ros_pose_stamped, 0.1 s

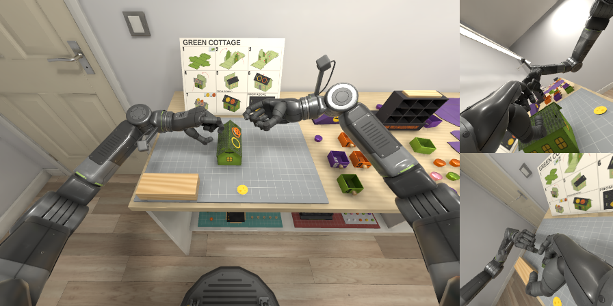R 471 -52 193, -54 81 -22, 83 48 -27, 25, tips 16 19 106, 16 75 108, 7 44 74, -10 40 66, -21 39 60. L 494 36 122, -1 -76 -66, 1 65 -76, 17, tips 17 -25 107, 17 -69 108, 6 -43 74, -10 -40 66, -22 -39 59. Base. Head 0 45. Camera 109 0 492, 65 0 -76, 0 -100 0
right_pose: {position: {x: 0.4706, y: -0.0522, z: 0.1930}, orientation: {x: -0.464, y: -0.629, z: -0.215, w: 0.586}}
right_gripper: {position: 0.0249}
right_thumb: {thumb_x: 0.0163, thumb_y: 0.0192, thumb_z: 0.1064}
right_index: {index_x: 0.0164, index_y: 0.0746, index_z: 0.1076}
right_middle: {middle_x: 0.0065, middle_y: 0.0438, middle_z: 0.0738}
right_ring: {ring_x: -0.0100, ring_y: 0.0400, ring_z: 0.0657}
right_little: {little_x: -0.0212, little_y: 0.0393, little_z: 0.0597}
left_pose: {position: {x: 0.4942, y: 0.0360, z: 0.1222}, orientation: {x: -0.007, y: -0.910, z: 0.415, w: 0.002}}
left_gripper: {position: 0.0166}
left_thumb: {thumb_x: 0.0173, thumb_y: -0.0248, thumb_z: 0.1067}
left_index: {index_x: 0.0173, index_y: -0.0694, index_z: 0.1079}
left_middle: {middle_x: 0.0057, middle_y: -0.0433, middle_z: 0.0745}
left_ring: {ring_x: -0.0099, ring_y: -0.0402, ring_z: 0.0661}
left_little: {little_x: -0.0217, little_y: -0.0386, little_z: 0.0593}
base: {forward: 0.0000, left: 0.0000, turn_left: 0.000}
head: {pan: -0.001, tilt: 0.787}

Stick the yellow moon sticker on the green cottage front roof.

right_pose: {position: {x: 0.4608, y: -0.0514, z: 0.1807}, orientation: {x: -0.437, y: -0.693, z: -0.196, w: 0.539}}
right_gripper: {position: 0.0246}
right_thumb: {thumb_x: 0.0162, thumb_y: 0.0190, thumb_z: 0.1064}
right_index: {index_x: 0.0159, index_y: 0.0740, index_z: 0.1076}
right_middle: {middle_x: 0.0065, middle_y: 0.0435, middle_z: 0.0735}
right_ring: {ring_x: -0.0100, ring_y: 0.0399, ring_z: 0.0657}
right_little: {little_x: -0.0208, little_y: 0.0393, little_z: 0.0597}
left_pose: {position: {x: 0.5034, y: 0.0254, z: 0.1060}, orientation: {x: -0.007, y: -0.900, z: 0.437, w: 0.003}}
left_gripper: {position: 0.0171}
left_thumb: {thumb_x: 0.0174, thumb_y: -0.0247, thumb_z: 0.1067}
left_index: {index_x: 0.0172, index_y: -0.0688, index_z: 0.1079}
left_middle: {middle_x: 0.0056, middle_y: -0.0433, middle_z: 0.0746}
left_ring: {ring_x: -0.0103, ring_y: -0.0403, ring_z: 0.0663}
left_little: {little_x: -0.0215, little_y: -0.0386, little_z: 0.0592}
base: {forward: 0.0000, left: 0.0001, turn_left: 0.000}
head: {pan: 0.001, tilt: 0.786}
